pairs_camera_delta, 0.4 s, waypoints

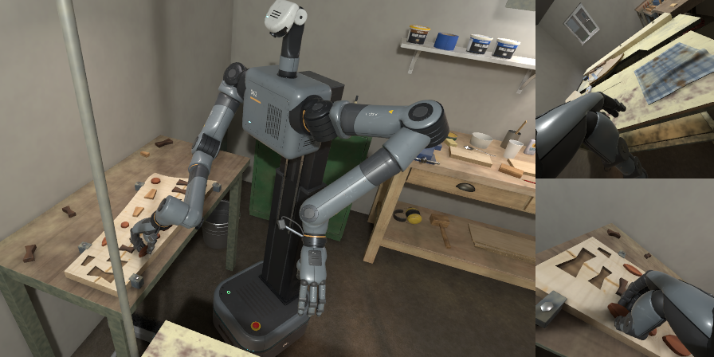R -409 232 1113, -12 84 53, -92 -30 27, 16, tips 17 30 123, 25 63 125, 6 62 124, -13 42 56. L 95 310 910, -11 84 54, -4 -54 84, 96, tips 17 13 122, 29 -106 123, 6 -107 125, -18 -107 121. Base. Camera 1725, 11 -83 -54

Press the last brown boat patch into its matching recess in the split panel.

R: position x=+0 y=+0 z=+0 rotation rx=-0.1 ry=+0.1 rz=+0.0 grip=+3 thumb thumb_x=+0 thumb_y=-1 thumb_z=+0 index index_x=+0 index_y=+2 index_z=+0 middle middle_x=+0 middle_y=+2 middle_z=+0 ring ring_x=+0 ring_y=+0 ring_z=+0 | L: position x=+0 y=+0 z=+0 | base forward=+0 left=+0 turn_left=+0.0
